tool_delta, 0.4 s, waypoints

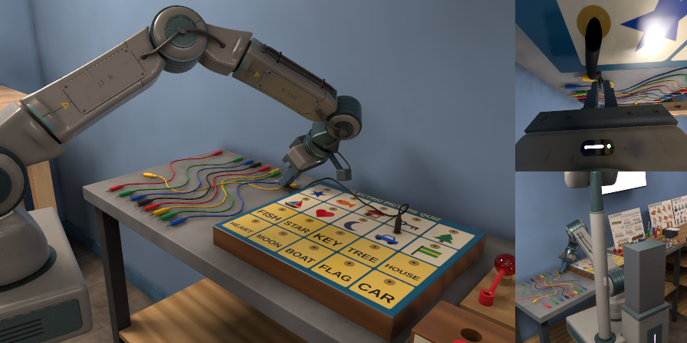R 67 372 964, -47 77 44, -68 1 -73, 10. Base. Camera 1222, 0 34 94, 100 0 0

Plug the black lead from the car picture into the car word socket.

R492532500501496502499 B500500500
